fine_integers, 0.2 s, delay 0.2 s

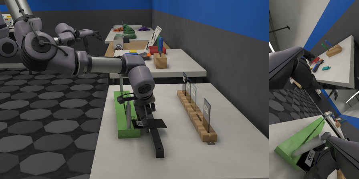R 430 -442 34, 19 -9 -98, 41 91 0, 77, tips 15 3 125, 25 98 127, 5 91 125, -11 40 58, -27 38 53. L 599 334 227, 55 25 -80, -80 -11 -59, 96, tips 15 12 123, 26 -105 124, 5 -106 125, -16 -106 122, -40 -102 103. Base. Camera -152 -1309 472, 51 81 -28, 85 -53 -2
43019,-44247,3416,6141,28707,-654,7660,1531,260,12471,2511,9758,12686,500,9082,12523,-1149,4029,5824,-2718,3770,5340,59918,33397,22651,-19532,16112,-3690,9600,1502,1196,12309,2592,-10543,12444,500,-10620,12530,-1612,-10633,12168,-3972,-10203,10318,0,0,0

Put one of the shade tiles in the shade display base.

43264,-43741,6321,6449,29475,-390,5727,1533,1584,12471,2511,9366,12684,500,8197,12474,-1155,4180,5571,-2709,3837,5231,59918,33393,22651,-19532,16113,-3687,9600,1502,1195,12310,2592,-10540,12445,500,-10616,12531,-1611,-10632,12168,-3972,-10201,10319,0,0,0
